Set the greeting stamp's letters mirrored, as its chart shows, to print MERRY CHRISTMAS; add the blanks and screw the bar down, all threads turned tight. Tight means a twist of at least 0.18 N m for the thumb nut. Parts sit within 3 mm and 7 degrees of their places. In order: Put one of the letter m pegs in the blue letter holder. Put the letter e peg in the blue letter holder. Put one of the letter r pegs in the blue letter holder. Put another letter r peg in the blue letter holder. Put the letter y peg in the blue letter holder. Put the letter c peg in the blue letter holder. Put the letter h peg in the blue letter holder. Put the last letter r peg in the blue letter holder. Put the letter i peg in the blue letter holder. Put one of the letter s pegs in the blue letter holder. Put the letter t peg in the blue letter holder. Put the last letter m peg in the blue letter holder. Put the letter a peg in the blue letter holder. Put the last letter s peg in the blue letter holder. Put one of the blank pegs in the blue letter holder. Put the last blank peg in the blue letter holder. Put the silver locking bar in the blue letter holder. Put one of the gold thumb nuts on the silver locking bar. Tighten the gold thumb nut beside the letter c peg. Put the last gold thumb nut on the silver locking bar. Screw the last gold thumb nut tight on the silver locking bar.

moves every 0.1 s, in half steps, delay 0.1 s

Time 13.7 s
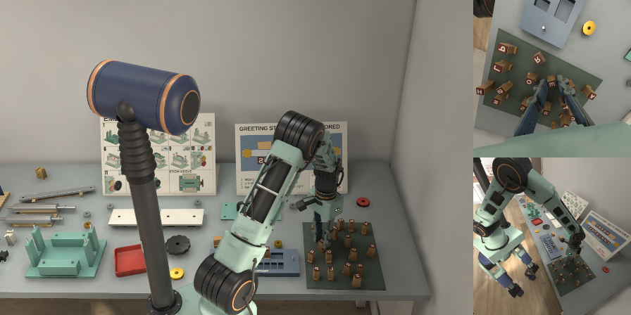C535 R554791549500600500438500578026e526658493

hold
hold
hold
hold
R500490500
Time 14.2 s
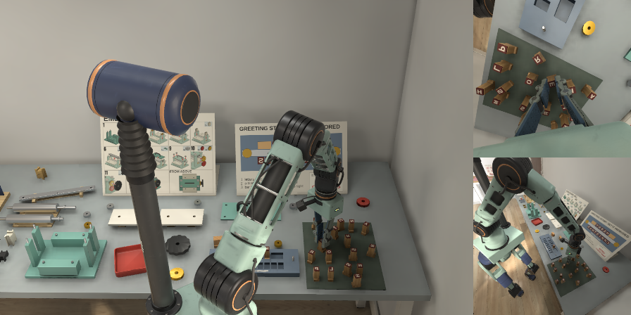C535 R554791549500600500438500578017e526658493

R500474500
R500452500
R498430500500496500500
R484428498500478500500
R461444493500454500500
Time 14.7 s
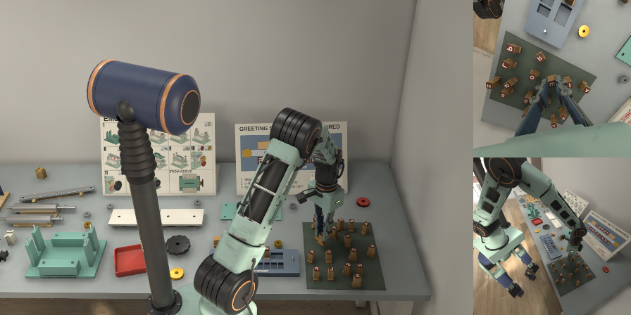C535 R554781549501600501437500578016e523654489

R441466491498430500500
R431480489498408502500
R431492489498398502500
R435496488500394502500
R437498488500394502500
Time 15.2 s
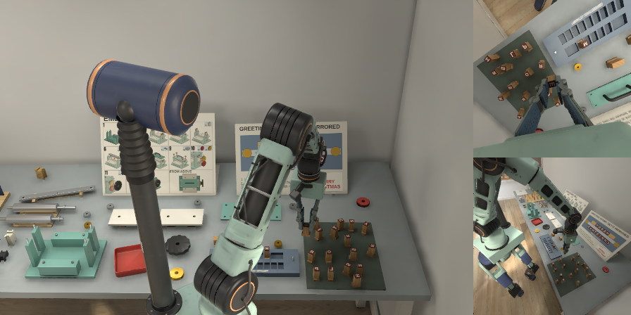C535 R540772547501600500404501529018e518646481

R439500490500396502500
R437502490500394500500
R437500490500396500500
R435502490500398502500
R433506490500402502500
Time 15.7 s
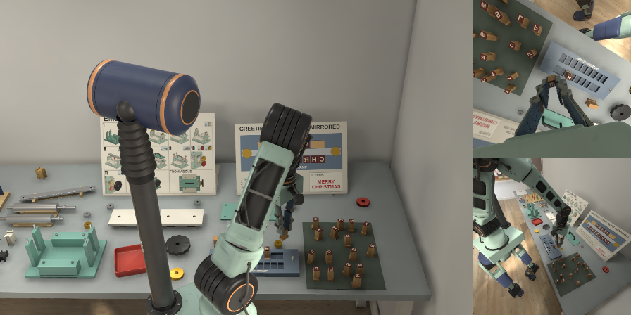C535 R523772544501600501424501436016e518644477

R435510488500418500500
R441516489500436500500
R457532493500456502500
R480554498500478502500e522526533
R494558499e522528535
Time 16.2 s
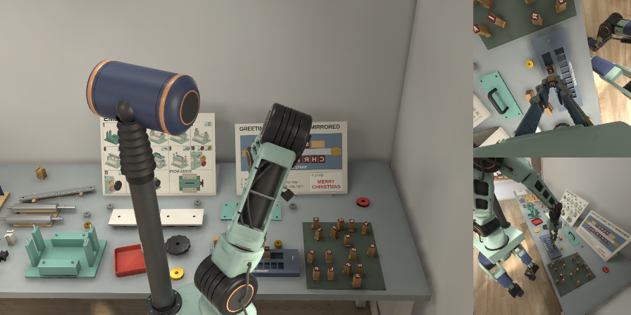C535 R505776541501600501493501400016e518645479

R500542500
R500522500
R500510498
hold
hold
